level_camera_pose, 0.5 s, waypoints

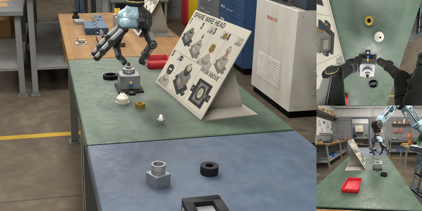R -79 423 1713, -4 100 -1, -97 -5 -23, 39, tips 0 -32 176, 30 124 158, 0 30 178, -30 124 157. Camera 1436, 0 32 95, 100 -1 0
R480606678496600499403495477039t500500500i500500500m500500500r500500500

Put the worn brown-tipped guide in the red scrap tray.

R475606699492600498404492474038i500501500m500499500
